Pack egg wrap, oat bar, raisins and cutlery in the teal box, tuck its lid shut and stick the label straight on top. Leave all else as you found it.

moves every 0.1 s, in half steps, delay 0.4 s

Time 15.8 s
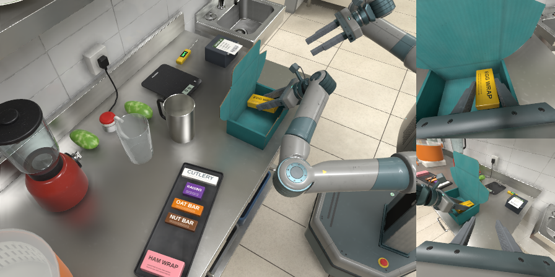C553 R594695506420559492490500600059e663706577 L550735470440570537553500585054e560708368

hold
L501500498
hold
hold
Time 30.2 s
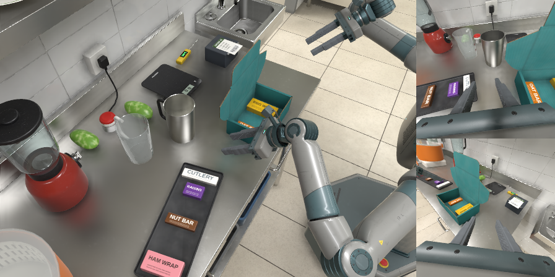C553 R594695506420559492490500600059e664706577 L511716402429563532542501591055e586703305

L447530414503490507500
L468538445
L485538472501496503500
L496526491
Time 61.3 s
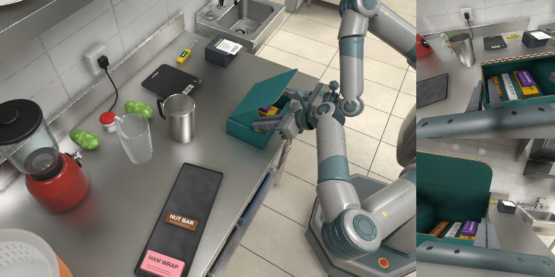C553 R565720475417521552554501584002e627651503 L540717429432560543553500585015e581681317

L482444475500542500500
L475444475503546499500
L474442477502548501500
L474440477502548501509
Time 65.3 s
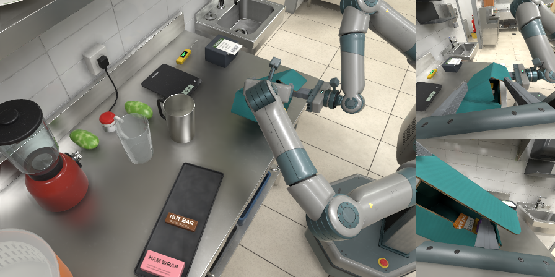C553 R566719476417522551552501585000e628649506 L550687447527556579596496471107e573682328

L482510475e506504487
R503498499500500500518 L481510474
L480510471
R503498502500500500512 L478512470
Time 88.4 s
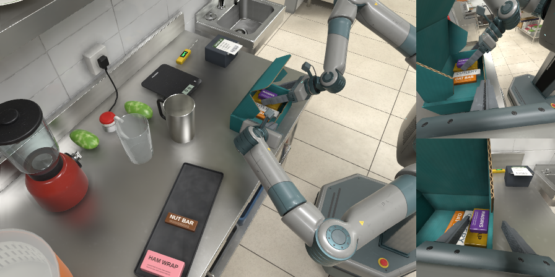C553 R558738484427560534551514585095e632662534 L557728437543557570585500447003e575702320

R496498491
hold
hold
hold
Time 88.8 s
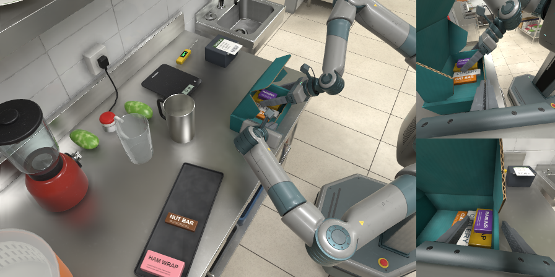C553 R557738483428560534551514585095e631662533 L557728437543557570585500447003e575702320

hold
R502482501e505486496
R503464502
R505448508502500501500
R510448513
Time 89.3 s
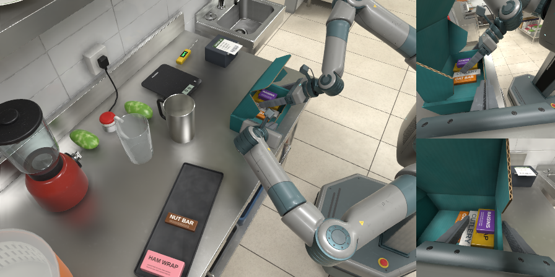C553 R556738481428560534551514585095e631663532 L557728437543557570585500447003e575702320

R517460527
R524476541
R531488549e534492544
R533494553e536494545
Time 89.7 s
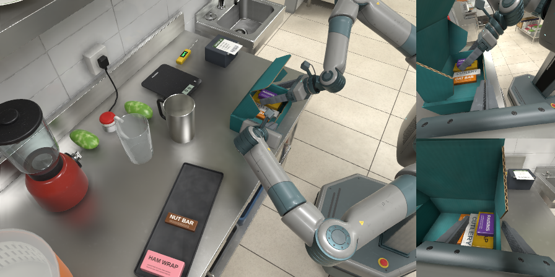C553 R556732482427560534551514585095e633658532 L557728437543557570585500447003e575702320

R528496546
R525500536
R516506524
R509510512
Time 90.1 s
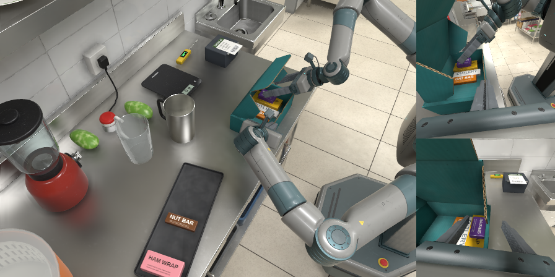C553 R560729489427559534551514585095e639656539 L557728437543557570585500447003e575702320

R504514505
R502514501
R502512501
R502508501
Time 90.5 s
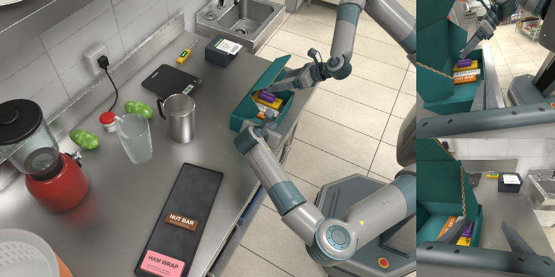C553 R563730494427560534551514585095e642656543 L557728437543557570585500447003e575702320

R503504499
R501504498
R500504496
R497502493
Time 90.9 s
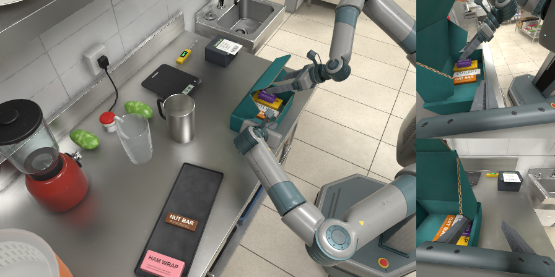C553 R563732494427559534551514585095e641658543 L557728437543557570585500447003e575702320

R496502491
R495502490
R496502488
R494502487
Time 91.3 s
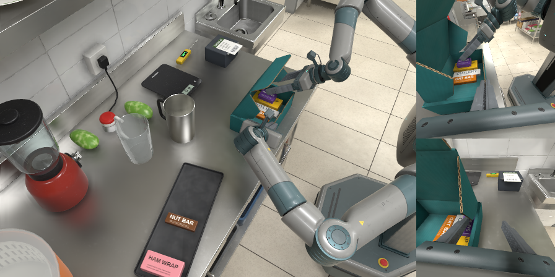C553 R563732493427559534551514585095e640658543 L557728437543557570585500447003e575702320

R494502487e489498484
R496502488
R496502491
R498502492
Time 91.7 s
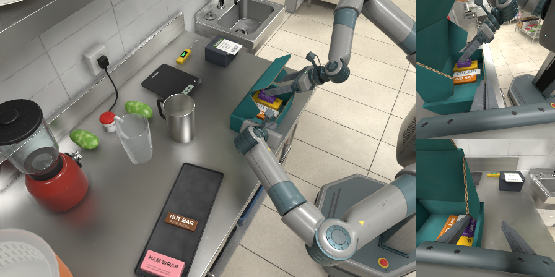C553 R561732491427559534551514585095e639658541 L557728437543557570585500447003e575702320

hold
hold
hold
hold
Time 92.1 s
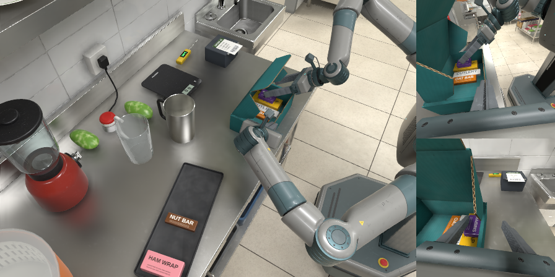C553 R560732489427559534551514585095e638658539 L557728437543557570585500447003e575702320

R506492499503500499495
R507482497506500499500
R511478493510500499500
R513480490514500499496
R517486487519502500500
R519492488519502500496
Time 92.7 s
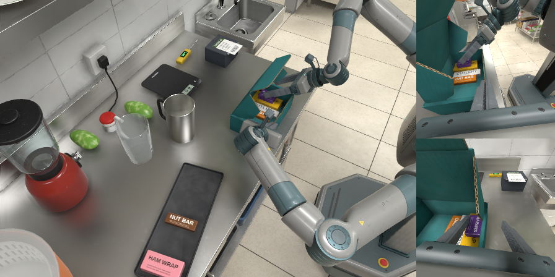C553 R560732489427559535551514585090e637657538 L557728437543557570585500447003e575702320

R517494487517502499500
R515494491514500499496
R511494493
R507496497504500500496
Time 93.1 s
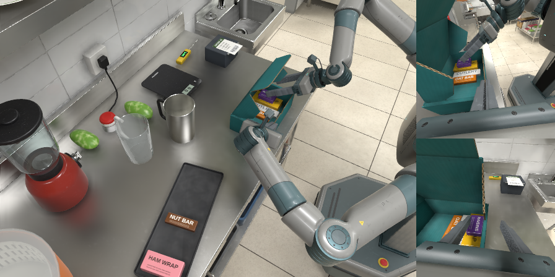C553 R562729487427556539552507585082e636654532 L557728437543557570585500447003e575702320

hold
R502498501500500500496
hold
R503498502500500500496
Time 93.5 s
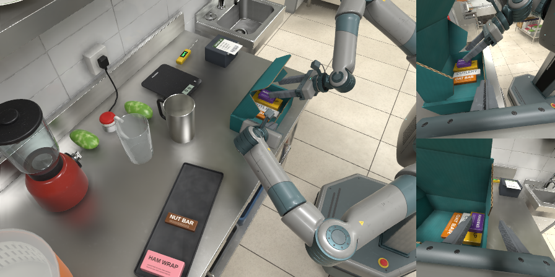C553 R564728486428554544552500585078e634653528 L557728437543557570585500447003e575702320

hold
R504498500500500500496
Re500496493
R503498499500500500496
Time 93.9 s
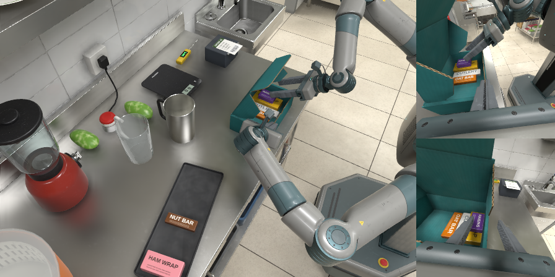C553 R564728485428554544552500585066e634653528 L557728437543557570585500447003e575702320

hold
R502500501500500500496
hold
R503498502500500500496
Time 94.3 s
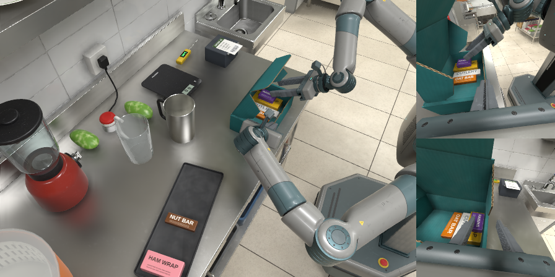C553 R564728485428554544552500585058e634652527 L557728437543557570585500447003e575702320

R503498502
R503498502500500500496
hold
R502498501500500500496
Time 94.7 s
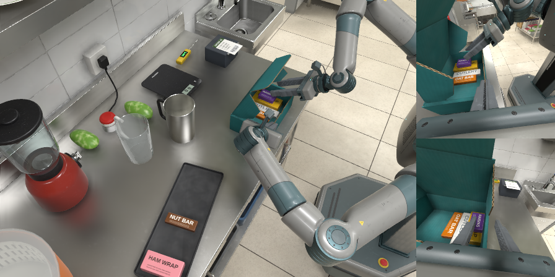C553 R564728485428554544552500585054e634652527 L557728437543557570585500447003e575702320

hold
R502498501500500500496
hold
R504498500499500502496
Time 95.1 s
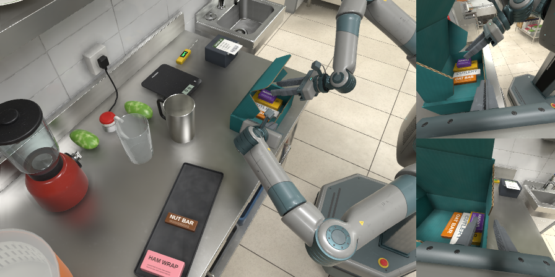C553 R564728485428554544552499585046e634652527 L557728437543557570585500447003e575702320

hold
R503498502500500500496
R502498501
R502498501500500500496
